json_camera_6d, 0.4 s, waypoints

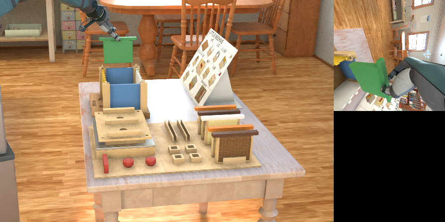R -212 -313 2160, 63 67 40, -18 -37 91, 7, tips 16 30 124, 16 60 125, 7 45 63. Base. Camera 804, 2 -93 -37
{"arm": {"position": [-0.212, -0.313, 2.160], "rotation": [-0.756, 0.645, 0.109, -0.185, -0.371, 0.910], "gripper": 0.007, "thumb": [0.016, 0.030, 0.124], "index": [0.016, 0.060, 0.125], "middle": [0.007, 0.045, 0.063]}, "base": [0.000, 0.000, 0.000]}

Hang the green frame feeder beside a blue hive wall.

{"arm": {"position": [-0.212, -0.313, 2.159], "rotation": [-0.756, 0.645, 0.110, -0.185, -0.373, 0.909], "gripper": 0.000, "thumb": [0.016, 0.042, 0.121], "index": [0.018, 0.048, 0.121], "middle": [0.006, 0.045, 0.063]}, "base": [0.016, 0.000, -0.015]}
